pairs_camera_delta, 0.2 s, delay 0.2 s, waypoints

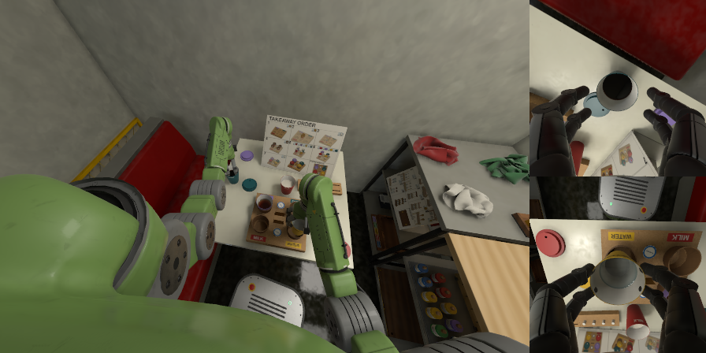R 145 180 703, 1 58 81, -99 -11 9, 62, tips 19 -39 147, 18 39 146, -18 40 146, -18 -40 146. L -180 -55 921, 0 58 82, -28 -78 55, 81, tips 19 49 147, 18 -48 147, -18 -48 147, -18 49 147. Base. Camera 854, 0 -58 -82

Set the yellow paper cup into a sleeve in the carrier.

R: position x=-9 y=-2 z=+2 rotation rx=+0.4 ry=-0.4 rz=+0.1 grip=-15 thumb thumb_x=+0 thumb_y=+8 thumb_z=-2 index index_x=+0 index_y=-13 index_z=-2 middle middle_x=+0 middle_y=-14 middle_z=-2 ring ring_x=+0 ring_y=+14 ring_z=-2 | L: position x=+0 y=+0 z=+0 rotation rx=+0.3 ry=-0.1 rz=-0.6 grip=+1 thumb thumb_x=+0 thumb_y=+0 thumb_z=+0 index index_x=+0 index_y=+0 index_z=+0 middle middle_x=+0 middle_y=+0 middle_z=+0 ring ring_x=+0 ring_y=+0 ring_z=+0 | base forward=+0 left=+0 turn_left=+0.0
